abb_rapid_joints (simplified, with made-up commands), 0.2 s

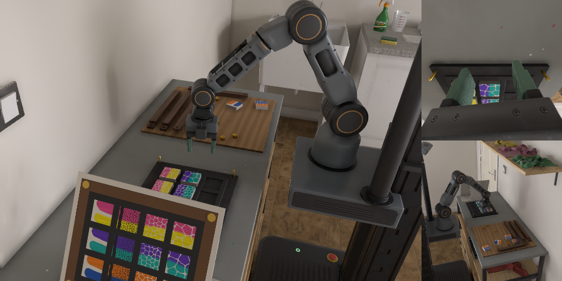R joints -15 25 110 0 45 94, 474 115 78, 0 1 -100, -98 -19 0, 62. Torso joints 489. Base. Camera 220 1071 737, 19 -82 -54, -97 -25 4
MoveAbsJ [-15.4,25.4,110.0,0.5,44.6,94.0], v10, fine, tool0;
g_MoveTo 61.9;
Set_torso [489.3];
Set_base [0.0,0.0,0.0];

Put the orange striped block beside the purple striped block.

MoveAbsJ [-8.7,23.0,113.0,-0.2,43.9,80.4], v300, fine, tool0;
